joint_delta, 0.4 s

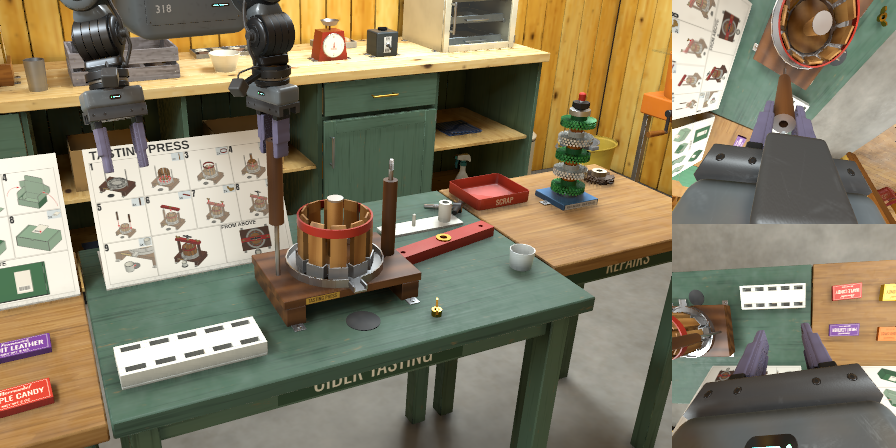R joints 115 56 -123 116 -63 -10 -33, 506 -299 1125, 34 -1 -94, 0 -100 1, 47. L joints 109 -3 -122 77 -62 26 -86, 518 -28 1108, 0 0 -100, 98 21 0, 29. Torso joints 718. Base. Camera 1603 -569 1518, -77 48 -42, 53 85 1

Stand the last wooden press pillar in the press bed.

L429483467465538454496471 B500500500
